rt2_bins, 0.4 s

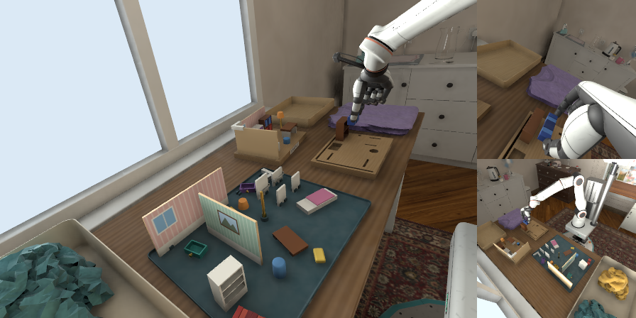R 510 -428 133, 20 3 -98, 2 -100 -2, 35, tips 22 28 177, 21 103 178, 9 64 89, -14 61 80, -31 59 72. Base. Camera 267 529 486, 60 -65 -47, -78 -61 -14

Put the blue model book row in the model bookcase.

0 128 126 109 128 128 126 218 128 128 128 128 128 128 128 128 128 128 128 128 128 128 128 128 128 128
